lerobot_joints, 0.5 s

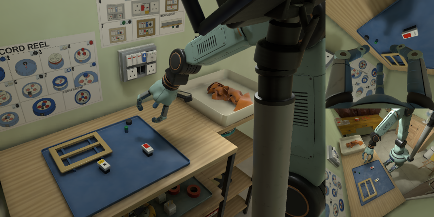R joints -5 -2 117 16 24 -125, 485 74 147, 49 17 -86, -44 90 -7, 54, tips 0 -35 147, 30 18 147, -30 17 146. Torso joints 149. Base. Camera -199 530 663, 68 -51 -53, -59 -81 1
{"j1.pos": -5.1, "j2.pos": -1.7, "j3.pos": 116.9, "j4.pos": 15.9, "j5.pos": 24.0, "j6.pos": -125.5, "grip.pos": 38, "thumb_x.pos": 0.0, "thumb_y.pos": -35.4, "thumb_z.pos": 147.0, "index_x.pos": 30.5, "index_y.pos": 17.6, "index_z.pos": 146.9, "middle_x.pos": -30.1, "middle_y.pos": 17.3, "middle_z.pos": 146.1, "t1.pos": 149.3, "forward.pos": 0.0, "left.pos": 0.0, "turn_left.pos": 0.0}

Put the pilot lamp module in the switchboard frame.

{"j1.pos": -7.1, "j2.pos": 12.2, "j3.pos": 105.8, "j4.pos": 22.6, "j5.pos": 50.0, "j6.pos": -157.3, "grip.pos": 38, "thumb_x.pos": 0.0, "thumb_y.pos": -35.4, "thumb_z.pos": 147.0, "index_x.pos": 30.7, "index_y.pos": 17.7, "index_z.pos": 147.0, "middle_x.pos": -30.0, "middle_y.pos": 17.3, "middle_z.pos": 146.1, "t1.pos": 149.3, "forward.pos": 0.0, "left.pos": 0.0, "turn_left.pos": 0.0}
